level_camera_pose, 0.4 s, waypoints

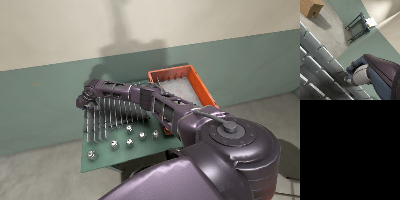R -340 588 343, -5 98 20, -97 0 -23, 0, tips 13 33 105, 20 45 106, 5 46 105, -8 34 56, -18 33 50. Base. Head -33 56. Camera 660, 0 83 56, 100 0 0
R415647336495598520403500477000t500500500i500500500m500500500r500500500l500500500 B500500500 E500500

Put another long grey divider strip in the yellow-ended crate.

R417624336495598520403500476000t501511496i499495498m500497498r500500496l501500496 B499500500 E501500
